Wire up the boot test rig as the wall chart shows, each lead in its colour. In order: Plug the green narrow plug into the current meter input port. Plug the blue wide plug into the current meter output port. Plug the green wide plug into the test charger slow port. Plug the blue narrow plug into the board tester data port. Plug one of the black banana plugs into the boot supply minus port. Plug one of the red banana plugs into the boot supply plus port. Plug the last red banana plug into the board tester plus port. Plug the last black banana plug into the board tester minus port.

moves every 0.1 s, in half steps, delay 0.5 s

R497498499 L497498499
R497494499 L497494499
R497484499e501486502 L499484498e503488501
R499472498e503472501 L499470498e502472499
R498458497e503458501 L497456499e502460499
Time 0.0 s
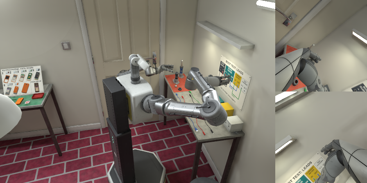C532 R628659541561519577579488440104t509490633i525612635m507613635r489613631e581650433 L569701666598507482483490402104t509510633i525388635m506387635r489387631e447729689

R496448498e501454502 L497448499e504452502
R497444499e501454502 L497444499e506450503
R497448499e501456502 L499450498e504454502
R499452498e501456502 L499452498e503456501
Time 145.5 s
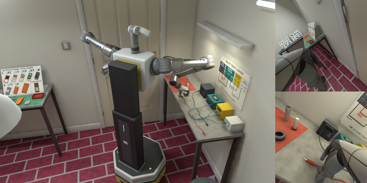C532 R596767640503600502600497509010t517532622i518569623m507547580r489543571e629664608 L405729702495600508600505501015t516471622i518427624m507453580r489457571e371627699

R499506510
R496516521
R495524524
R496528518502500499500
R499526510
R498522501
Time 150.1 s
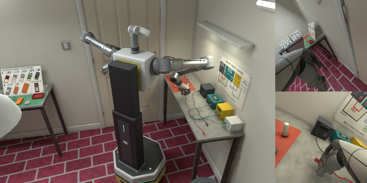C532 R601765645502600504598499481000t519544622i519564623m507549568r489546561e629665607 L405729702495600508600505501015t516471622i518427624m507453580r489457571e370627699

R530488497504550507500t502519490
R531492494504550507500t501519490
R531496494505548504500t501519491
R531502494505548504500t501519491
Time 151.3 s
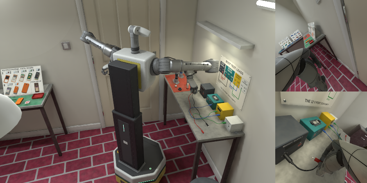C532 R620759644500599514528514405000t519545622i519564623m507549568r489546561e633666592 L405729702495600508600505501015t516471622i518427624m507453580r489457571e370627699

R506500499500498500500t501519490
Rt501519490
Rt501519491
Rt501519491
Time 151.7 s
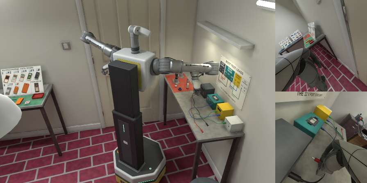C532 R629764644501599516506516401000t519545622i519564623m507549568r489546561e633669590 L405729702495600508600505501015t516471622i518427624m507453580r489457571e370627699

Rt501519491
Rt501519490
R498498501t501519490
Rt501519490
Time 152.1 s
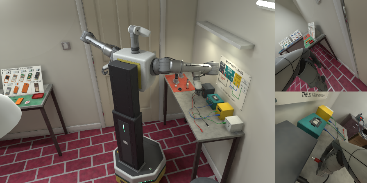C532 R632764645501599516506516401000t519545622i519564623m507549568r489546561e633669590 L405729702495600508600505501015t516471622i518427624m507453580r489457571e370627699

R499498498t501519491
Rt501519491
Rt501519491
R502498499t501519490
R505498502t501519490
R509498504t501519490
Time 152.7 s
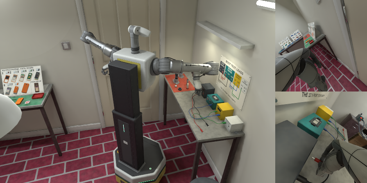C532 R631764645501599516507516401000t519545622i519564623m507549568r489546561e633669590 L405729702495600508600505501015t516471622i518427624m507453580r489457571e371627699

R511498503t501519491
R510498501t501519491
R509498500t501519491
R506500499t501519490
R508500498t501519490
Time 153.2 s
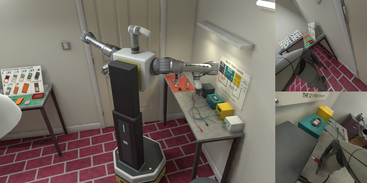C532 R632764645501599516506516401000t519545622i519564623m507549568r489546561e633669590 L405729702495600508600505501015t516471622i518427624m507453580r489457571e371627699

R508498498t501519490
R509498500t501519491
R507500501t501519491
R509500500t501519491
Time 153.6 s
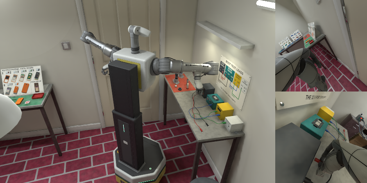C532 R634764646501599516506516401000t519545622i519564623m507549568r489546561e633669591 L405729702495600508600505501015t516471622i518427624m507453580r489457571e371627699

R511500499t501519490
R512500500t501519490
R512500500t501519490
R512500500t501519491
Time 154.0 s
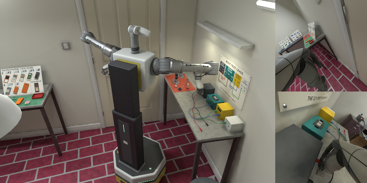C532 R636764646501599516507516401000t519545622i519564623m507549568r489546561e633669591 L405729702495600508600505501015t516471622i518427624m507453580r489457571e370627699

R512500500t502519491
R512500500t502519491
R513502499t502519490
R513502499t502519490
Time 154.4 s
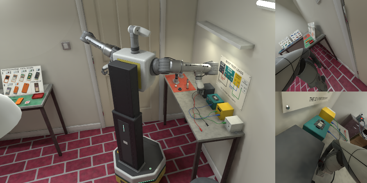C532 R637764646501599516506516401000t519545622i519564623m507549568r489546561e633669591 L405729702495600508600505501015t516471622i518427624m507453580r489457571e371627699

R514502497t502519490
R511500496t502519490
R510498497t502519491
Rt502519491
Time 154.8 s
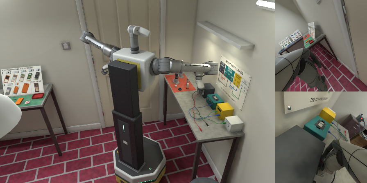C532 R638764647501599516507516401000t519545622i519564623m507549568r489546561e633669592 L405729702495600508600505501015t516471622i518427624m507453580r489457571e371627699

R511500499t502519490
Rt502519490
Rt502519490
Rt501519490
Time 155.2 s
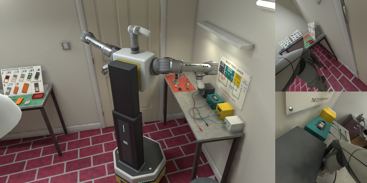C532 R639764647501599516506516401000t519545622i519564623m507549568r489546561e633669592 L405729702495600508600505501015t516471622i518427624m507453580r489457571e371627699

Rt501519490
R506500499t501519490
R496500498t501519490
R494500497t501519490
Rt501519490
Rt501519490
Rt501519490
Rt501519490
